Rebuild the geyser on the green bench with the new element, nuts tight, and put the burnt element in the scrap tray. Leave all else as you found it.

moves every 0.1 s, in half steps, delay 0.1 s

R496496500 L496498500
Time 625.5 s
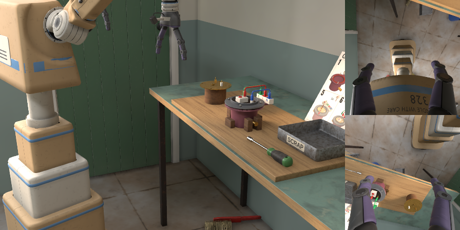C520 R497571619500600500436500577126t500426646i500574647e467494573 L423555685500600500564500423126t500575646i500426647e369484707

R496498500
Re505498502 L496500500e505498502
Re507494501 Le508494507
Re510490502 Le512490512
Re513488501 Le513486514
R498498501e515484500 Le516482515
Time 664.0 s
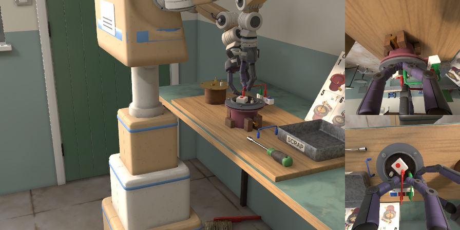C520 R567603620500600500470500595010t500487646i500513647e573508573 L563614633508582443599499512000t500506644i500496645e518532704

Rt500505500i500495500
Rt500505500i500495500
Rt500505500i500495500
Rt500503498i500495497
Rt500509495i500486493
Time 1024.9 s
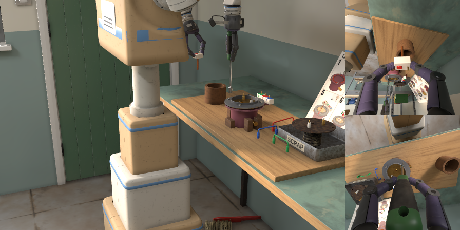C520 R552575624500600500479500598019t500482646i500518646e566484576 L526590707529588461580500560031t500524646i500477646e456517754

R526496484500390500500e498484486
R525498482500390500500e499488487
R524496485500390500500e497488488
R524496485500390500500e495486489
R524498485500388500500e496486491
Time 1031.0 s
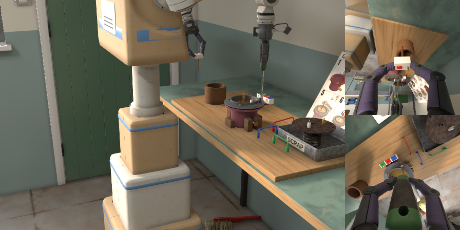C520 R579582612500600501474501403020t500482646i500519646e572489562 L526590707529588461580500560031t500524646i500477646e456518754

R497498497500622500500t500516494i500477491
R499498498500620500500t500515494i500478491e502510505
R499498498500622500500e499500507
R498496496500622500500i500479492
R498496496500622500500t500514495e499500503
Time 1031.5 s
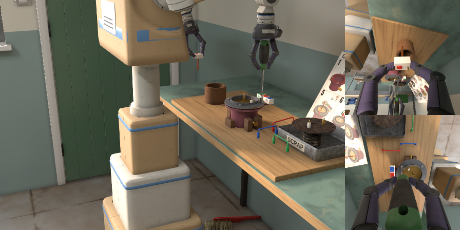C520 R579582612500600500403500476020t500482646i500519646e573491562 L526590707529588461580500560031t500524646i500477646e456517754

R498498496500622500500
R498498496500622500500e498496505
R498498496500624500500
R498498496500624500500e499498503
R498498496500620500500e499498503
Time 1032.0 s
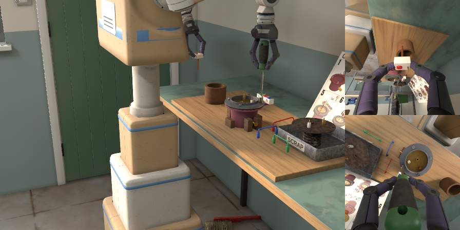C520 R579582612500600500433500574020t500482646i500519646e573492562 L526590707529588461580500560031t500524646i500477646e456517754

R498496496500620500500e499500503
R498496496500620500500e499498503
R498498496500620500500
R498498496500622500500t500511496i500484494e503506501
R498498496502622499500t500504499i500495499e500500500
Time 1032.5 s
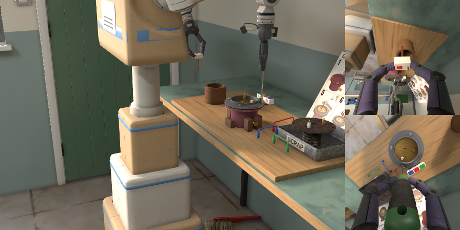C520 R579582612500600500533500594020t500482646i500519646e573492562 L526590707529588461580500560031t500524646i500477646e456517754

R498498496500604500500t500499500i500501500
R497498497500526500500t500497500i500503500
R497498497500440500500t500495500i500505500e496490506
R498498496500390500500t500490499i500509499
R499498498502378499500t500493500i500507500
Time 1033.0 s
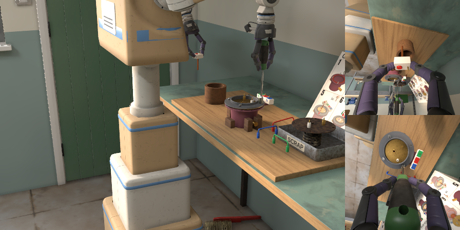C520 R579582612500600500571500571027t500478646i500522647e573491562 L526590707529588461580500560031t500524646i500477646e456517754

R499498498502378499500i500504500
R498498496499378498500
R498498496499376498500
R497500497500378500500
R498498496500380500500e490482511
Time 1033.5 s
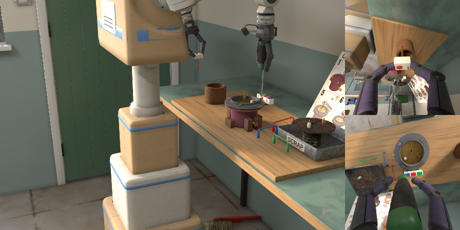C520 R579582612500600500470500596040t500471646i500528647e571488563 L526590707529588461580500560031t500524646i500477646e456517754

R499498498500378500500
R499498498500376500500
R498498496500378500500
R498498496500376500500
R498498496500380500500e499500503
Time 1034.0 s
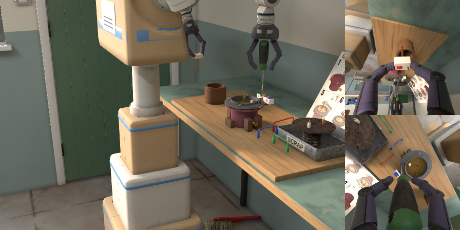C520 R579582612500600500402500519040t500471646i500528647e569483565 L526590707529588461580500560031t500524646i500477646e456518754

R498498496502380499500
R498498496502378499500e503506501
R498498496499376498500e502504504
R497498497500378500500
R497498497500378500500e500502504
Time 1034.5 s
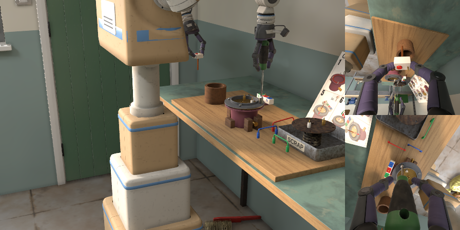C520 R579582612500600500436500423040t500471646i500528647e569483565 L526590707529588461580500560031t500524646i500477646e456518754

R498498496500376500500e503504501
R499498498500376500500e503506501
R499498498500378500500t500506500i500495500
R498498496500378500500e497498503
R498498496502386499500t500506500i500495500e502504499
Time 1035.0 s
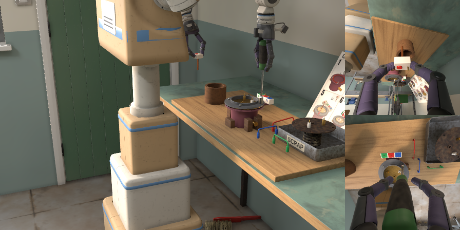C520 R579582612500600500538500407038t500472646i500527647e569482565 L526590707529588461580500560031t500524646i500477646e456518754

R498498496502428499500t500506500i500495500
R498498496500470500500t500506500i500495500
Rt500506500i500495500
Rt500500499i500495500
Rt500502499i500498499
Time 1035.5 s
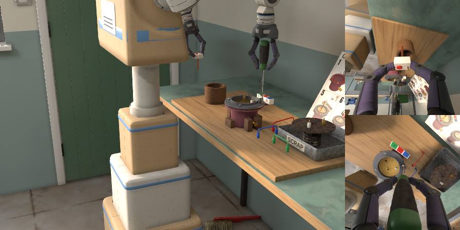C520 R579582612500600500581500441022t500481647i500520647e568482565 L526590707529588461580500560031t500524646i500477646e456518754

R498498496500518500500t500508497i500491497
R498498496502562499500t500513496i500485494
R499498498502602499500t500515494i500481492
R499498498500618500500
R499498498500624500500
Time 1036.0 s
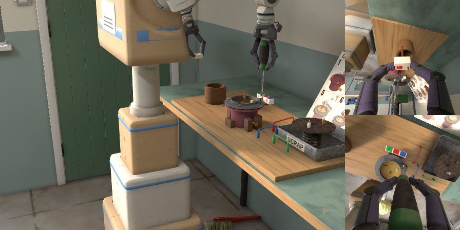C520 R579582612500600501554500416019t500483646i500519646e570484564 L526590707529588461580500560031t500524646i500477646e456518754

R498498496500620500500t500513495i500481492
R498498496500622500500
R498498496500622500500
R498498496500622500500
R498498496500620500500e505516502
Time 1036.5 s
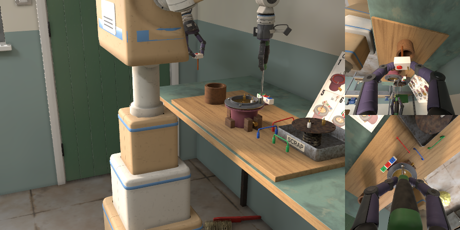C520 R579582612500600500450500413018t500483646i500519646e572490562 L526590707529588461580500560031t500524646i500477646e456518754

R498498496500622500500e500500504
R499498498500620500500
R499498498500622500500e500502504
R498498496500620500500e498498505
R498498496500622500500
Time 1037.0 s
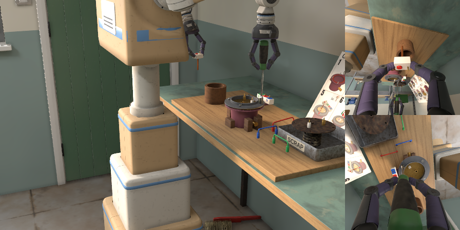C520 R579582612500600500400500502018t500483646i500519646e573492562 L526590707529588461580500560031t500524646i500477646e456518754

R498498496502624499500e499500503
R498498496502622499500
R498498496500622500500e498496505
R498498496500620500500e500498504
R498498496500624500500
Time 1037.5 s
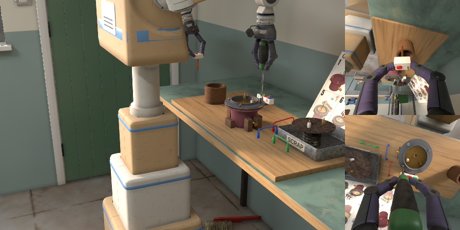C520 R579582612500600500453500588018t500483646i500519646e573492562 L526590707529588461580500560031t500524646i500477646e456518754

R498498496502624499500e501504502
R498498496502620499500
R498496496502620499500t500508497i500488496e499500503
R498498496500622500500t500501500i500498500e499498503
R497498497500586500500t500498500i500502500
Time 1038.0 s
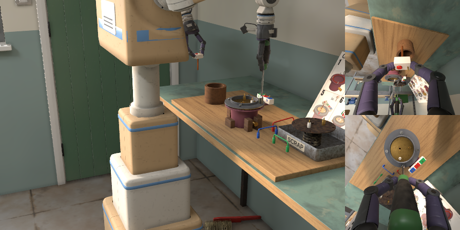C520 R579582612500600500556500583018t500483646i500519646e573493562 L526590707529588461580500560031t500524646i500477646e456518754

R497498497500498500500t500496500i500504500
R498498496502418499500t500491500i500508500e495488504
R498498496500384500500t500490500i500509500
R498498496500378500500t500493500i500505500
R499498498500376500500
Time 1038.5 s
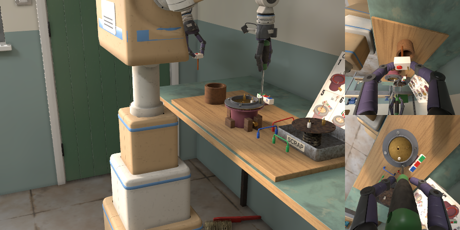C520 R579582612501600500547500588035t500474646i500526647e572490562 L526590707529588461580500560031t500524646i500477646e456517754

R499498498500378500500
R498498496500380500500
R498498496500380500500
R499498498500380500500e488478512
R498498496500378500500
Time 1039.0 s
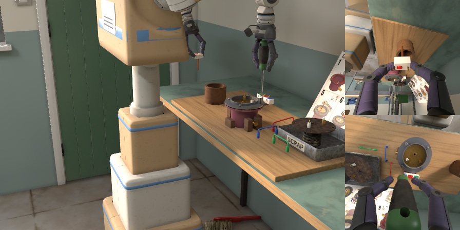C520 R579582612500600500444500583040t500471646i500528647e571486563 L526590707529588461580500560031t500524646i500477646e456517754

R497496497500378500500
R498498496500378500500
R498498496500378500500e498500505
R499498498500380500500
R498498496500380500500e503506503
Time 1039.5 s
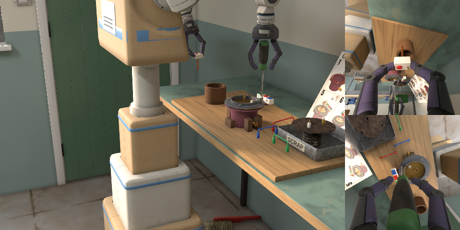C520 R579582612500600500401500489040t500471646i500528647e568482565 L526590707529588461580500560031t500524646i500477646e456518754

R498498496499378498500
R498498496502380499500e503506501
R499498498500380500500
R498498496500376500500e503506501
R498498496500378500500
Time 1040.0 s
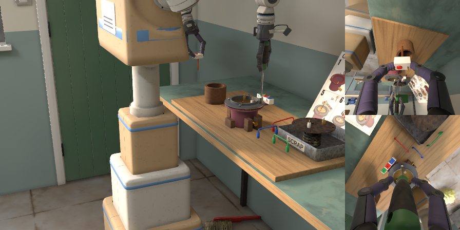C520 R579582612500600500462500407040t500471646i500528647e568482565 L526590707529588461580500560031t500524646i500477646e456518754

R498498496500378500500e504506498
R499498498500378500500t500505500i500495500
R498498496500378500500e503506501
R498498496500396500500t500505500i500495500
R498498496502438499500t500505500i500495500
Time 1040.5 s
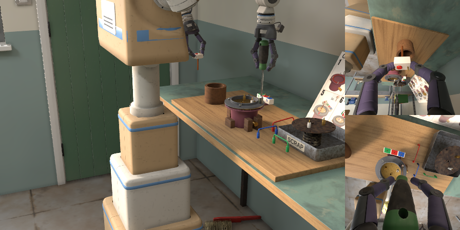C520 R579582612500600500563500422033t500475646i500525647e569482565 L526590707529588461580500560031t500524646i500477646e456517754

Rt500505500i500495500
R498498496500498500500t500501500i500495500
Ri500498500
Rt500505498i500494498
R497498497500502500500t500512496i500487495
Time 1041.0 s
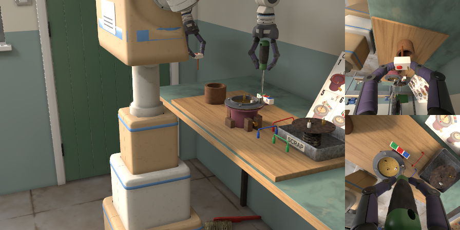C520 R579582612500600500582500442025t500478646i500520647e568482565 L526590707529588461580500560031t500524646i500477646e456517754

R497498497500534500500t500516494i500481492
R498498496502580499500t500514495
R498498496502612499500
R498498496500622500500
R498498496500622500500
